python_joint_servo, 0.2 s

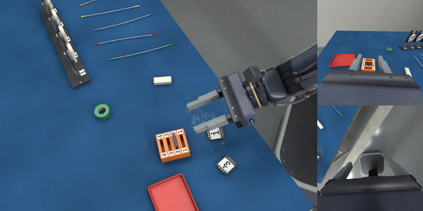R joints -29 34 10 81 -22 79 45, 445 6 222, 0 0 -100, 0 -100 0, 110. L joints 30 22 7 137 16 -64 155, 454 421 131, 78 54 -31, 57 -82 0, 49. Torso joints 442. Camera 315 760 794, 29 -43 -85, -91 -39 -12
right.servo_j([-0.504, 0.599, 0.179, 1.414, -0.382, 1.377, 0.783])
right.gripper.move(0.110)
left.servo_j([0.529, 0.384, 0.128, 2.392, 0.288, -1.124, 2.710])
left.gripper.move(0.049)
torso.move(0.442)

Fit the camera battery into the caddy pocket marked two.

finish()
